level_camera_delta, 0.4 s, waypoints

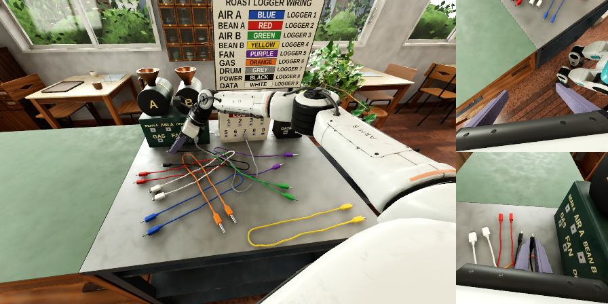R -216 404 497, -62 79 1, 1 0 100, 12. L -468 282 -50, 10 97 24, 93 0 -36, 128. Base. Head -29 40. Camera 1303, 0 64 76, 100 0 0

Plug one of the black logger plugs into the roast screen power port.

R576452489500526500488 L500500500 B500500500
